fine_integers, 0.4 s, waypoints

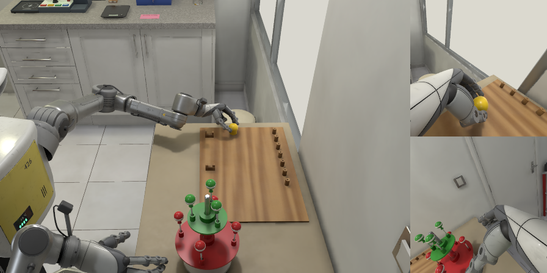R 510 -120 258, 43 73 -53, 85 -52 -2, 104, tips 9 -10 133, 25 112 135, 7 113 135, -11 113 131. L 611 650 53, 73 -23 -64, -31 -95 0, 32, tips 14 -25 134, 26 -71 135, 7 -75 135, -11 -44 67. Base. Camera 752 -586 986, -16 76 -62, 98 20 0
50972,-11996,25773,-20907,-11590,-11426,10370,876,-996,13307,2490,11224,13492,653,11268,13535,-1139,11307,13135,61129,65049,5299,27029,-4215,12555,3201,1435,-2473,13381,2580,-7121,13543,669,-7467,13491,-1075,-4374,6668,0,0,0

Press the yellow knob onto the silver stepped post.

50953,-12092,25774,-20895,-11585,-11445,10370,876,-993,13308,2491,11221,13493,655,11266,13535,-1140,11305,13136,61256,59784,11355,26330,-5719,12226,1708,1634,-4568,12880,2391,-6120,13247,591,-6466,13189,-1077,-4505,6171,-2,5,-1
